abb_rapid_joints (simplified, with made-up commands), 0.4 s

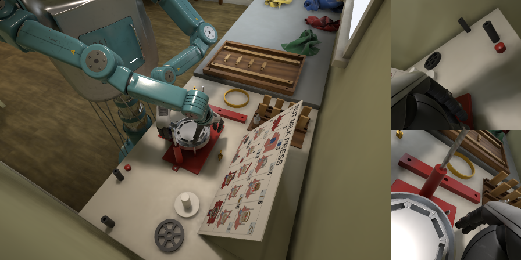R joints 71 -22 -62 12 73 -64 -64, 515 82 861, -3 -22 -98, 1 98 -22, 96, tips 15 -12 123, 21 105 125, 4 106 125. L joints 48 22 -79 106 24 -65 40, 392 -18 848, -1 3 -100, -73 68 3, 4, tips 15 -37 124, 22 -56 126, 4 -56 125. Torso joints 363. Base. Camera 862 -243 1482, -49 39 -78, 68 73 -6
T_ROB_R: MoveAbsJ [70.6,-21.7,-61.9,12.0,72.6,-64.2,-63.8], v10, fine, tool0;
T_ROB_R: g_MoveTo 96.0;
T_ROB_R: Set_thumb [14.9,-12.3,122.8];
T_ROB_R: Set_index [21.3,104.5,124.6];
T_ROB_R: Set_middle [4.1,106.1,125.4];
T_ROB_L: MoveAbsJ [47.8,22.1,-79.4,105.9,23.6,-64.8,39.7], v10, fine, tool0;
T_ROB_L: g_MoveTo 3.9;
T_ROB_L: Set_thumb [14.9,-37.1,124.3];
T_ROB_L: Set_index [21.6,-55.9,125.6];
T_ROB_L: Set_middle [4.2,-56.1,125.0];
Set_torso [362.8];
Set_base [0.0,0.0,0.0];

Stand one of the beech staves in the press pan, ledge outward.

T_ROB_R: MoveAbsJ [71.0,-21.9,-61.0,11.8,72.0,-64.6,-63.7], v10, fine, tool0;
T_ROB_R: g_MoveTo 95.9;
T_ROB_R: Set_thumb [15.0,-12.4,122.7];
T_ROB_R: Set_index [21.3,105.8,124.1];
T_ROB_R: Set_middle [4.3,106.3,125.5];
T_ROB_L: MoveAbsJ [48.1,22.1,-79.3,106.4,23.8,-65.3,39.7], v10, fine, tool0;
T_ROB_L: g_MoveTo 3.8;
T_ROB_L: Set_thumb [15.0,-36.8,124.7];
T_ROB_L: Set_index [21.6,-56.2,125.7];
T_ROB_L: Set_middle [4.2,-56.2,125.0];
